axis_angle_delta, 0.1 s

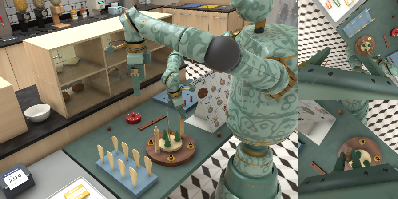R 359 -24 169, -25 -5 -97, -22 98 0, 21. L 507 267 479, 0 0 -100, 0 -100 0, 110. Base. Camera 374 1056 853, 12 -87 -48, -99 -9 -7

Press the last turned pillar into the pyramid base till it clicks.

right position: 0.0 0.0 -0.7; gripper: 0.0
left position: 0.0 0.0 0.0
base: 0.0 0.0 0.0
